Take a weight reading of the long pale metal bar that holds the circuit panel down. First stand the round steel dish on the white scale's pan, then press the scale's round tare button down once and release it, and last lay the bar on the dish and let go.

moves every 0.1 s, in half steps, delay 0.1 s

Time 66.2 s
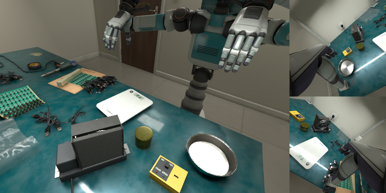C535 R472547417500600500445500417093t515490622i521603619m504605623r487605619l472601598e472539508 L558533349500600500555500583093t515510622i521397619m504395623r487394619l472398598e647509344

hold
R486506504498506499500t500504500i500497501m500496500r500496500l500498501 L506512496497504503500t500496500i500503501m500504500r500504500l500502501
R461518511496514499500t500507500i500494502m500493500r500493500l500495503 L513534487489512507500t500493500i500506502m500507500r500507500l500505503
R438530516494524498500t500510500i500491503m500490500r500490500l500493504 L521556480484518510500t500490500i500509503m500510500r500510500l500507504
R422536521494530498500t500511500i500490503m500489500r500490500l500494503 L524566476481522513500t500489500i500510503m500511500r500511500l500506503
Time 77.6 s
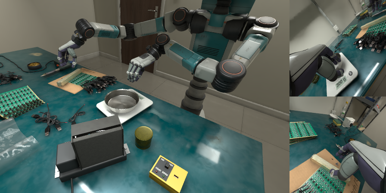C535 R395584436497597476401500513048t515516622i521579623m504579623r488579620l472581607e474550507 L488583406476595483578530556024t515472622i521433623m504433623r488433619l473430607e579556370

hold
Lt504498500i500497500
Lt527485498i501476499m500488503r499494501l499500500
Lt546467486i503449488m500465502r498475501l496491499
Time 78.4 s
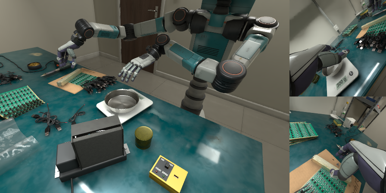C535 R395584435497597476401500513048t515516622i521579623m504579623r488579620l472581607e474551506 L488583405476596483577530556038t570426597i525371604m503374617r484387615l465404602e579556370

Lt492490492i499501501m500495495
Lt497507506i494522517m499515512r500505504
Lt494521512i491552527m499561523r501536518l502516512
Lt483535512i493575520m501594504r505583507l509554517
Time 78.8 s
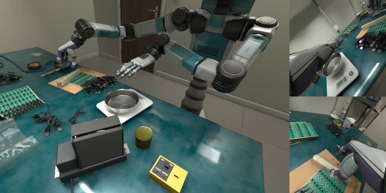C535 R395585435497597476401500513048t515516622i521579623m504579623r488579620l472581607e474551506 L488583405476595483577530556022t558399577i524368601m504355603r483365600l461383585e579556370

Lt471543502i498567507m502589479r508593479l516576498
Lt472537494i500540498m502553470r507566466l516567476
L501498503t480525493i501517496r504527472l516535469
R501498504 Lt491511497i500504499m501506492
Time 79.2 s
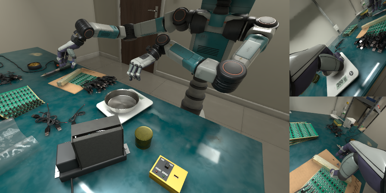C535 R395584435497597476401500512048t515516622i521579623m504579623r488579620l472581607e474551506 L488583405476595483577530556000t532442585i518445621m505456600r490461594l472457591e579556370

R501498503 Lt495503497m501504492r501503492l502503492
L499508502t497502499i500499500
L499526502t498502499i500501500r500502495
L499542504t499501499i500502499
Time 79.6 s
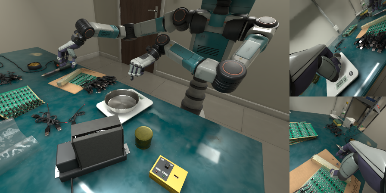C535 R395584435497597476401500513048t515516622i521579623m504579623r488579620l472581607e474550507 L488584405476595483578530556000t523454582i518448620m506463588r492468580l480468571e579556370

R500500500 L499550502500502500500t499500499
L499548502t499500499
R501498498 L500542500i500501500e505514504
L499534502i500502499
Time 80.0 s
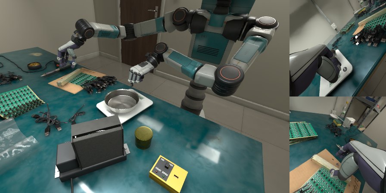C535 R395585435497597476401500513048t515516622i521579623m504579623r488579620l472581607e474551507 L488594406476596483578529555000t522455580i518450619m506463587r491469578l481468571e581562372

L500528500i500501500
L502522501i500499500
L500514500
R499500502 L500512500i500499500
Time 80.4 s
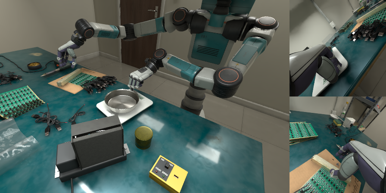C535 R395584435497597476401500513048t515516622i521579623m504579623r488579620l472581607e474551507 L487600406476595483578530555000t522455580i518452619m506463587r491469578l481468571e582564373

Li500498501
L500500500
L502482501i500499500
R502498501 L499456502i499498501e490476493
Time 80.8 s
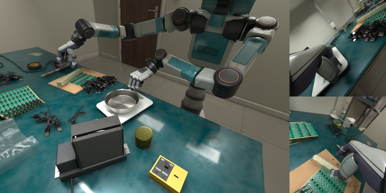C535 R395585435497597476401500513048t515516622i521579623m504579623r488579620l472581607e474551507 L487600406475595483578530555000t522455580i518452619m506463587r491469578l481468571e582564373

L500438500
R501498496 L501436498i500500501
R500498500 L501440498
L500456500
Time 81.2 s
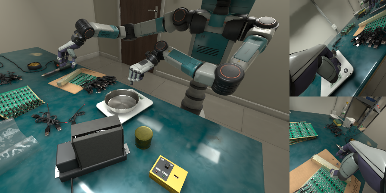C535 R395585435497597476401500513048t515516622i521579623m504579623r488579620l472581607e474551507 L487589406476596483578530555000t522455580i518450619m506463587r491469578l481468571e580559371

L500480500
L502496501
L501500503
hold
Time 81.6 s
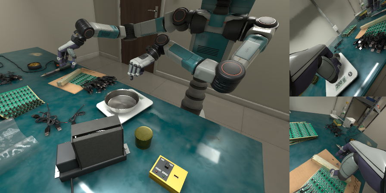C535 R395584435497597476401500513048t515516622i521579623m504579623r488579620l472581607e474551507 L487583406476596483578530555000t522455580i518451619m506463587r491469578l481468571e579557371

R500512500t500503500i500497500m500496500r500496500l500497501 L513494492501500498500e507480483
R501534498t500505500i500495500m500495500r500495500l500495501 L534482473501500496500e524470464
R501550496499498502500i500495500m500495500r500495500 L554470456503502497500e546478450
R501554496t500504500i500495500m500495500r500494500l500495501 L567466448504502495500e562484444
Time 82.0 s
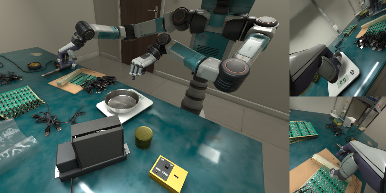C535 R395588435497597476401500513043t515518622i521577623m504576623r488576620l472578607e475552507 L491582403477596483578528555000t522455580i518451619m506463587r491469578l481468571e581553367

R501548496t500504500i500495500m500495500r500494500l500494500 L575464444504502493500e570482445
R499538497t500504500i500495500m500495500r500494500 L577466443504504493500e578482447
R501526498t500504500i500495500m500495500r500494500l500496500 L578470441504504493500e583482451
R500512500t500505500i500495500m500495500r500494500l500494500 L578472439504502493500e587480457
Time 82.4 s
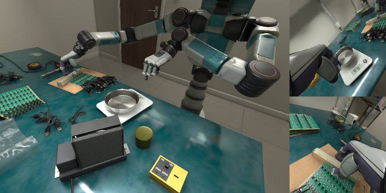C535 R395599434497597475401500512032t515523622i521570623m504570623r488569620l472571608e476556506 L507574391480597487581524554000t522455580i518451619m506463587r491469578l481468571e596550355

Rt500505500i500495500m500495500r500494500l500494500 L578474439504502493500
Rt500505500i500495500m500495500r500494500l501494500 L578476439504502493500
R503498499t500505500i500499500m500495500r500494500l501495500 L580480440504502493500
Rt500501500i500498500m500499500r500498499l500496500 L580482440504502493500e605476481
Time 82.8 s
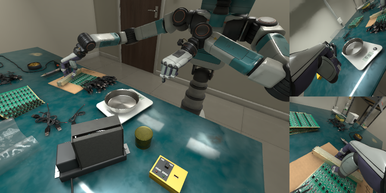C535 R395600434497597475401500512023t515528622i521566623m504565623r488563620l472565608e476557506 L524569378485598491583518553000t522455580i518451619m506463587r491469578l481468571e617546347

Rt502518494i499489498m500495498r500495498l500497500 L578484441504502493500
Rt504534484i499479494m500490495r501492497 L574484446502502494500
R501500498t506543474i499472490m501486493 L567488450502502494500
R499498502 L556488457504502495500
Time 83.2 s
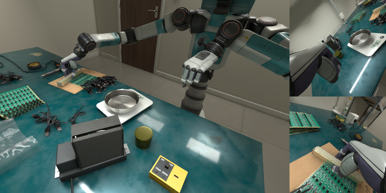C535 R395600434497597475401500512019t515530622i521564623m504563623r487561620l472561608e476557506 L542565365489599493584513552000t522455580i518451619m506463587r491469578l481468571e640541344

Rt506543474i500471490m501486494l500498500 L537492470503502497500
Rt506542475m500485494r501492497 L517496487
Rt505541475i502470489
Rr501494498
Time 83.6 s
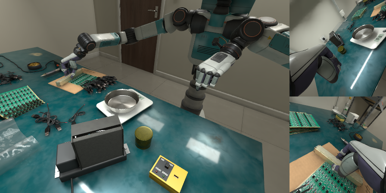C535 R395600434497597475401500512017t517531622i518564623m504563623r488560619l472559608e476557506 L550564358491599495585510551000t522455580i518451619m506463587r491469578l481468571e651539345

hold
hold
hold
R503496499t502542474i498471489r500494498 L504500501
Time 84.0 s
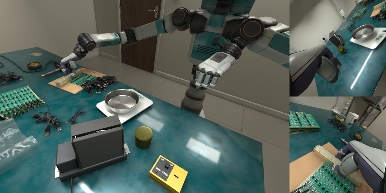C535 R395600434497597475401500512017t518531622i522565623m503562623r488560619l472559608e476557506 L550564358491600495585510551000t522455580i518451619m506463587r491469578l481468571e651539345

R503494499
hold
hold
R502474501
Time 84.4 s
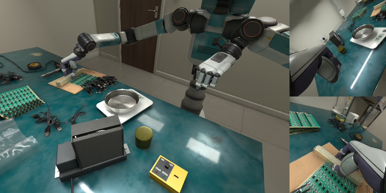C535 R395600434497597475401500512017t517531622i521565623m503562623r488560620l472559608e476557506 L550564358491600495585510551000t522455580i518451619m506463587r491469578l481468571e651539345

R502448501
R500418500
R504402499
R518398491500498500500
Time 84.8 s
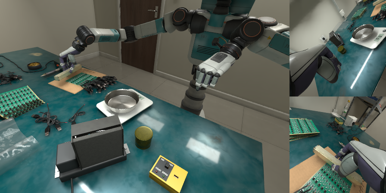C535 R395589434497597475401500512018t517531622i521564623m503562623r487560620l472559608e475554506 L550564358491600495585510551000t522455580i518451619m506463587r491469578l481468571e651539345

R536408478500494500500t502542474
R558436462500484500500e494480504
R575460451500476500500e498486508
R582480447500472500500t502542474l501498500
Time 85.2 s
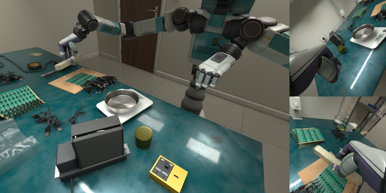C535 R405574427498597475400499504018t516531622i521564623m503562623r487560620l472559608e473548507 L550564358492600495585510551000t522455580i518451619m506463587r491469578l481468571e651539345

R583488445500472500500
R584496441501472498500
R585496439499472497500
R584494441498472499500
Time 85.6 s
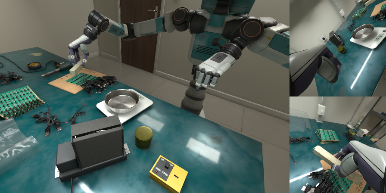C535 R423573415504597476402500483018t516530622i521564623m503562623r487560620l473559608e474550506 L550564358491600495585510551000t522455580i518451619m506463587r491469578l481468571e651539345

R584492443500472500500
R584492443500472500500
R584492443500472500500
R582494447500474500500
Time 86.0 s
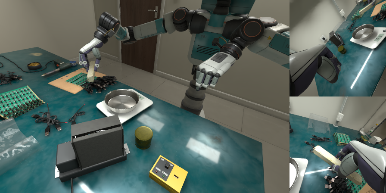C535 R442573401509597477407499462018t516530622i521564623m503562623r487560620l473559608e474554500 L550564358491600495585510551000t522455580i518451619m506463587r491469578l481468571e651539345

R582494447500474500500
R583494445500472500500t501543474l500499500
R584492443500472500500
R578494445500474500500e504514449
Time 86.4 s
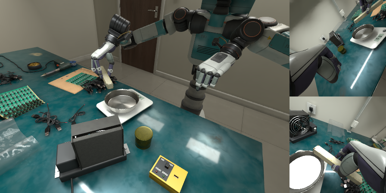C535 R460573389513597479417499444018t516530622i521564623m503562623r487560620l472559608e474559491 L550564358491600495585510551000t522455580i518451619m506463587r491469578l481468571e651539345

R573496450500476500500e505512451
R564506458501480498500e507516458
R551516466501486498500e510518470
R533524477e509518484
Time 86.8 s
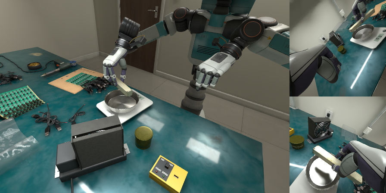C535 R475575378517597483428500431018t515530622i521564623m503562623r487561620l472559608e476563480 L550564358491600495585510551000t522455580i518451619m506463587r491469578l481468571e651539345

R518526489498498499500e509516499
R507516498e505510504
R502502501e501502503
Re498498499
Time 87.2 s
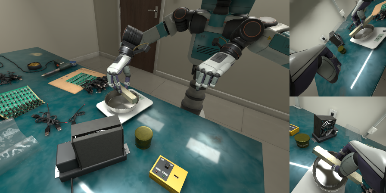C535 R479580376518597482429500429018t515530622i521564623m503562623r487561620l472559608e478567478 L550564358491600495585510551000t522455580i518451619m506463587r491469578l481468571e651539345

L501498503
hold
R499492502
R498500499503500503500
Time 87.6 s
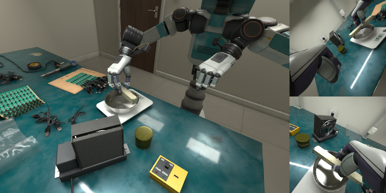C535 R479580376518597482429500429018t515530622i521564623m503562623r487561620l472559608e478567478 L550564358491600495585510551000t522455580i518451619m506463587r491469578l481468571e651539345

R493516496507500504500
R494524494508500502500
R497522497
R500512500
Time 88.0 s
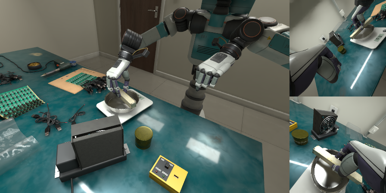C535 R477585375516598486429501429018t515530622i521564623m503562623r487561620l472559608e478567476 L550564358491600495585510551000t522455580i518451619m506463587r491469578l481468571e651539345

R502502501 L504498501
hold
hold
R501496503
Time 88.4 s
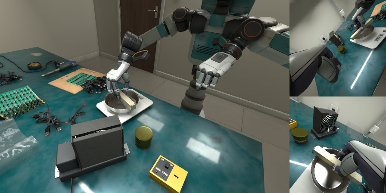C535 R478586375516598486429501429018t515530622i521564623m503562623r487561620l472559608e479568477 L550564358491600495585510551000t522455580i518451619m506463587r491469578l481468571e651539345

R501500503t499524490i499486496m501493497r500496499l500499500
Rt499500500i500499500m500499500r499500500l499500500
R500498500t500499500i500501500m500501500r500501500l500501500
hold
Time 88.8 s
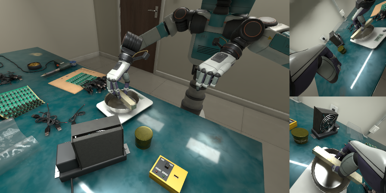C535 R478587375516598486429501429021t515527623i521564623m503562623r487561620l472559608e479568477 L550564358491600495585510551000t522455580i518451619m506463587r491469578l481468571e651539345

Ri500502500m500502500r501502500l501502500
R502496501t500501499m500502500l500502500
Rt500497499i500506500m500505500r500505500l501503500
Rt500493499i500508500m500507500r500509500l500509500
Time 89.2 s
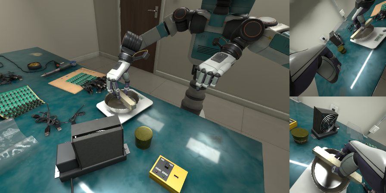C535 R478586375516598486429501429023t515527622i521566623m503565623r487563620l472561608e479568477 L550564358491600495585510551000t522455580i518451619m506463587r491469578l481468571e651539345

R499486502t500492500i500510500m501510500r500510500l500511500
R499462502t500492500i500511500m501511500r500511500l499515499
R500438506t500492501i500511500m501511500r500512499l500515498
R502420513t500491500i500511500m500511500r500512499l500513498
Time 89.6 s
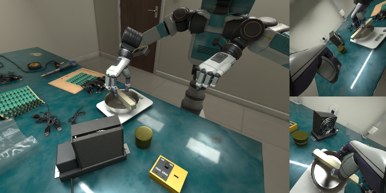C535 R477581375516598486429501429044t515518622i521578623m504576623r487575620l472575608e478567475 L550564358491600495585510551000t522455580i518451619m506463587r491469578l481468571e651539345

R502414534t500490500i500511499m500511500r500512500l500511497
R500424559t500491500i500509499m500509500r500509500l500509497 L500500500
R500440571i500505499r500506500 L500500500
R499456573i500501500
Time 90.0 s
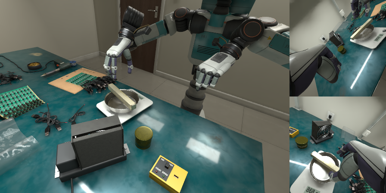C535 R478564384515598486429501430067t515507622i521591622m504589623r487589620l472589604e474560478 L550564358491600495585510551000t522455580i518451619m506463587r491469578l481468571e651539345

R499470569i500499501e490470564
R499476561e493470561
R500482544
hold
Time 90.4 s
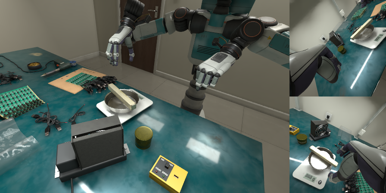C535 R477557398515598486429501430070t515505622i521590623m504590623r487590619l472590604e472554491 L550564358491600495585510551000t522455580i518451619m506463587r491469578l481468571e651539345

R501498504 L500500500
hold
hold
hold
R500500500
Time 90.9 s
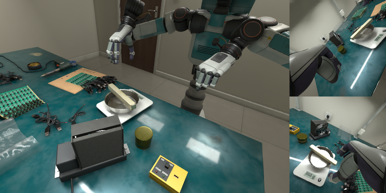C535 R478557400516598486429501429070t515505622i521590623m504590623r487590619l472590604e472552494 L550564358491600495585510551000t522455580i518451619m506463587r491469578l481468571e651539345

R497502501
hold
hold
hold
hold
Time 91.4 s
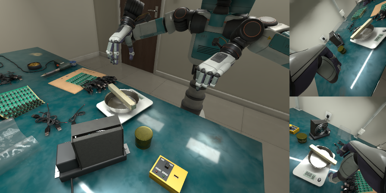C535 R477557400516598486429501429070t515505622i521590623m504590623r487590619l472590604e472552494 L550564358491600495585510551000t522455580i518451619m506463587r491469578l481468571e651539345

hold
hold
L500500500
L498500499
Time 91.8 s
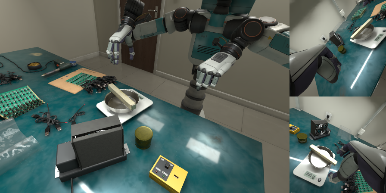C535 R477557400516598486429501429070t515505622i521590623m504590623r487590619l472590604e472552494 L551564358491600495585510552000t522455580i518451619m506463587r491469578l481468571e652539345

hold
hold
hold
hold
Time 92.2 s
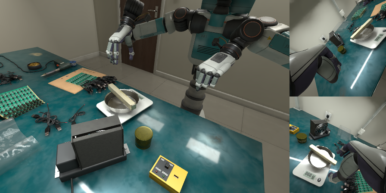C535 R477557400516598486429501430070t515505622i521590623m504590623r487590619l472590604e472552494 L550564358491600495585510551000t522455580i518451619m506463587r491469578l481468571e651539345

hold
hold
hold
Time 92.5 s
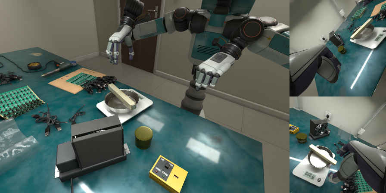C535 R477557400516598486429501430070t515505622i521590623m504590623r487590619l472590604e472552494 L550564358491600495585510551000t522455580i518451619m506463587r491469578l481468571e651539345

hold
hold
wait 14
R502498501 L502498501
done
